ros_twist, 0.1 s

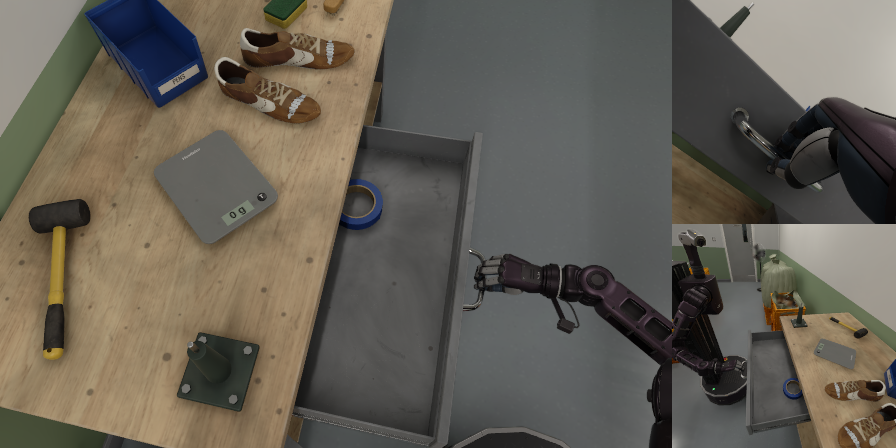R 313 -371 52, 70 10 -71, 70 11 71, 0, tips 13 28 104, 17 41 104, 3 40 103, -11 43 102, -23 42 92. Camera 408 64 1027, 20 -42 -88, -94 -35 -4

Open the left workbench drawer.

twist: {linear: {x: 0.000, y: 0.000, z: 0.000}, angular: {x: 0.00, y: 0.00, z: 0.00}}
gripper: {position: 0.000}
thumb: {thumb_x: -0.020, thumb_y: -0.180, thumb_z: 0.100}
index: {index_x: 0.010, index_y: 0.070, index_z: 0.050}
middle: {middle_x: -0.010, middle_y: 0.022, middle_z: 0.020}
ring: {ring_x: -0.010, ring_y: 0.030, ring_z: 0.010}
little: {little_x: -0.010, little_y: 0.010, little_z: 0.010}
